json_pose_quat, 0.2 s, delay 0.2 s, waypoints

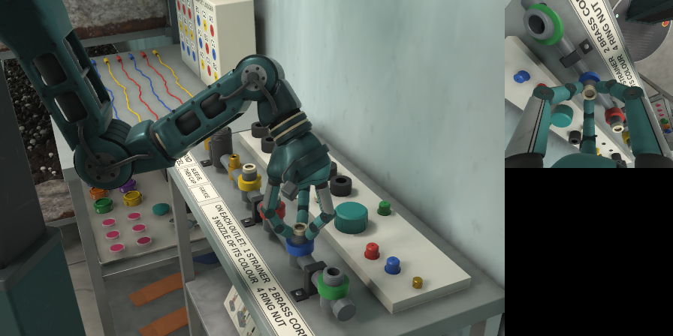R 160 -378 949, 0 0 -100, 40 92 0, 23, tips 0 -20 152, 18 10 152, -17 10 152. Base. Camera -560 -566 1468, 82 30 -48, 32 -95 -5
{"arm": {"position": [0.160, -0.378, 0.949], "rotation": [0.000, 0.205, 0.979, -0.002], "gripper": 0.023, "thumb": [0.000, -0.020, 0.152], "index": [0.018, 0.010, 0.152], "middle": [-0.017, 0.010, 0.152]}, "base": [0.000, 0.000, 0.000]}

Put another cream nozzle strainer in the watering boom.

{"arm": {"position": [0.171, -0.379, 0.964], "rotation": [0.000, 0.200, 0.980, -0.001], "gripper": 0.029, "thumb": [0.000, -0.023, 0.152], "index": [0.021, 0.012, 0.152], "middle": [-0.020, 0.012, 0.152]}, "base": [0.001, 0.000, 0.000]}
